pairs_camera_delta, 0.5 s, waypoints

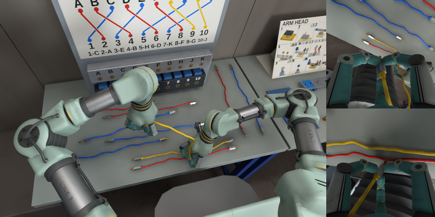R 109 211 859, -33 69 65, 86 50 -9, 17, tips 0 -15 133, 15 8 133, -15 9 133. L -67 70 724, -3 56 83, 29 -78 55, 9, tips 0 13 132, 11 -4 131, -12 -6 133. Base. Camera 1698, 3 -57 -82

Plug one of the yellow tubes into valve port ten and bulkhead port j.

R: position x=+0 y=+0 z=+0 grip=-17 thumb thumb_x=+0 thumb_y=+10 thumb_z=-8 index index_x=-18 index_y=-10 index_z=-13 middle middle_x=+18 middle_y=-11 middle_z=-14 | L: position x=+0 y=+0 z=+0 grip=-9 thumb thumb_x=+0 thumb_y=-5 thumb_z=-3 index index_x=-8 index_y=+4 index_z=-4 middle middle_x=+9 middle_y=+5 middle_z=-6 | base forward=+0 left=+0 turn_left=+0.0
